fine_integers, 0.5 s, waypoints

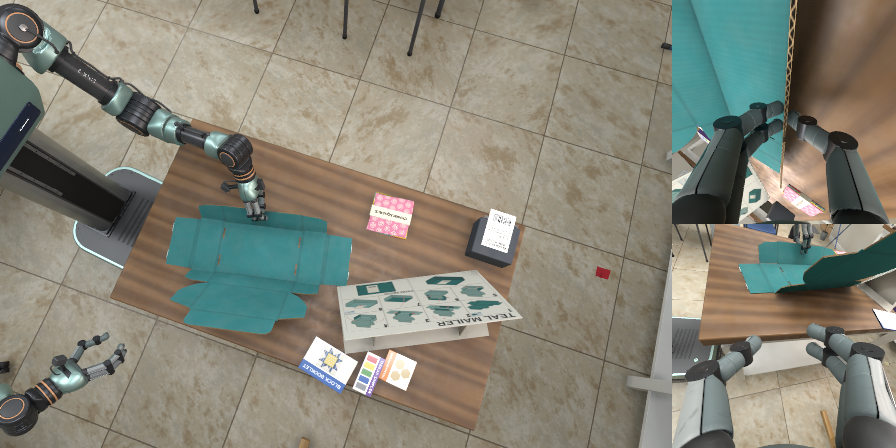R 509 -332 147, 23 81 -53, 95 -8 30, 50, tips 0 -34 146, 12 33 146, -12 33 146. L 671 158 54, 36 -37 -86, -27 84 -47, 2, tips 0 11 146, 12 -8 146, -12 -7 147. Base. Camera 1028 -61 1327, -11 22 -97, 90 43 -1
50902,-33173,14695,-16422,-17825,-11988,4976,0,-3405,14556,1151,3281,14620,-1151,3281,14620,67108,15809,5375,-5069,27254,-6385,183,0,1121,14554,1151,-817,14639,-1152,-727,14710,0,0,0

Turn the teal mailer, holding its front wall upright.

45297,-38504,17383,-15650,-21515,-9513,5007,0,-3422,14570,1152,3311,14625,-1151,3311,14625,67128,15805,5554,-5071,27249,-6376,29,0,-2018,12607,1152,1547,13376,-1151,1834,13268,-5,-1,-1
